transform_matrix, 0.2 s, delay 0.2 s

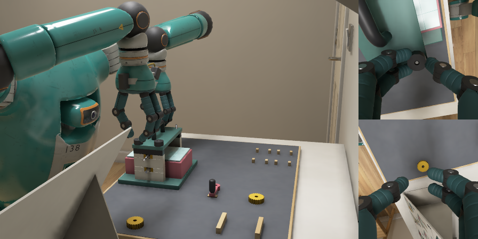R 433 -171 1010, 0 1 -100, 100 -9 0, 24, tips 0 -21 146, 12 20 146, -12 20 147. L 317 132 941, 0 0 -100, -99 17 0, 15, tips 0 17 145, 12 -16 146, -12 -15 147. Base. Camera 898 -932 1285, -42 87 -27, 90 43 -2
right matrix: 0.092 0.996 0.000 0.433 0.996 -0.092 0.005 -0.171 0.005 0.000 -1.000 1.010; gripper: 0.024; thumb: 0.000 -0.021 0.146; index: 0.012 0.020 0.146; middle: -0.012 0.020 0.147
left matrix: -0.171 -0.985 -0.003 0.317 -0.985 0.171 -0.001 0.132 0.001 0.003 -1.000 0.941; gripper: 0.015; thumb: 0.000 0.017 0.145; index: 0.012 -0.016 0.146; middle: -0.012 -0.015 0.147
base: 0.000 0.000 0.000

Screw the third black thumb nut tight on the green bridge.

right matrix: 0.092 0.996 0.000 0.433 0.996 -0.092 0.005 -0.172 0.005 0.000 -1.000 1.010; gripper: 0.025; middle: -0.012 0.021 0.147
left matrix: -0.882 -0.471 -0.001 0.317 -0.471 0.882 0.002 0.133 0.000 0.002 -1.000 0.941; gripper: 0.000; thumb: 0.000 0.006 0.141; index: 0.012 -0.007 0.143; middle: -0.012 -0.007 0.144
